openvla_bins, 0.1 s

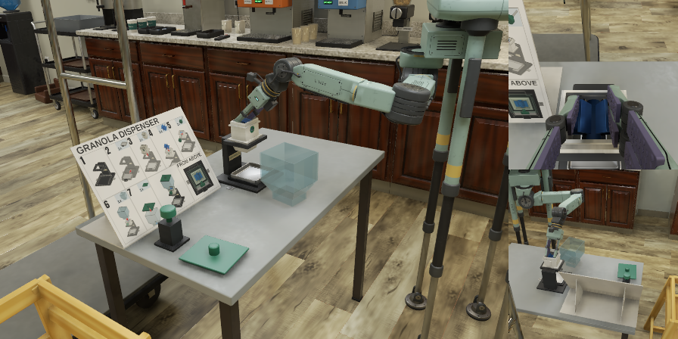R -36 -174 1489, -56 49 67, 57 -36 74, 33. Base. Camera 686, -4 -91 -42

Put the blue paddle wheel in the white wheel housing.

128 128 128 127 128 128 1 128 128 128
